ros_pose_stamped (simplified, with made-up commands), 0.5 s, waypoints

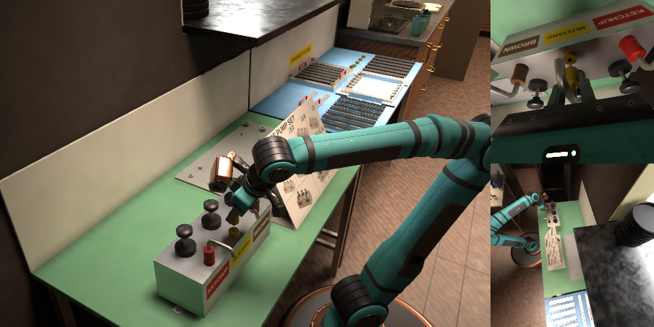R 386 205 990, 44 0 -90, 0 100 0, 24. Base. Camera -27 892 1666, 41 -73 -54, -86 -51 3
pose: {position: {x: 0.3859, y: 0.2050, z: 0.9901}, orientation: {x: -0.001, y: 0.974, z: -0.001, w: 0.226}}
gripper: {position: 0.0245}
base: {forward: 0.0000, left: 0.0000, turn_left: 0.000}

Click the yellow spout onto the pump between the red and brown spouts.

pose: {position: {x: 0.3855, y: 0.2058, z: 0.9861}, orientation: {x: -0.002, y: 0.974, z: 0.002, w: 0.226}}
gripper: {position: 0.0000}
base: {forward: 0.0000, left: 0.0002, turn_left: 0.000}
